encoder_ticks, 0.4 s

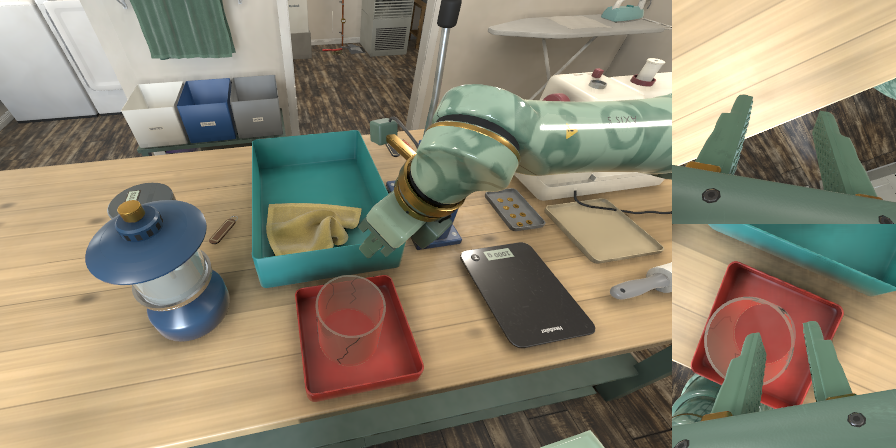R joints 94 52 -86 136 -135 96 24, 391 -148 222, 34 19 -92, 53 -85 2, 30. L joints 79 74 -62 104 137 -131 -145, 416 425 241, 0 0 -100, -67 -74 0, 46. Torso joints 395. Base. Head -14 46. Camera 125 -20 553, 67 -17 -72, -25 -97 0
3122,2643,1075,3600,517,3137,2326,30,2948,2893,1347,3235,3609,556,397,46,395,0,0,2048,1886,2570

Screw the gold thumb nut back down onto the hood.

done
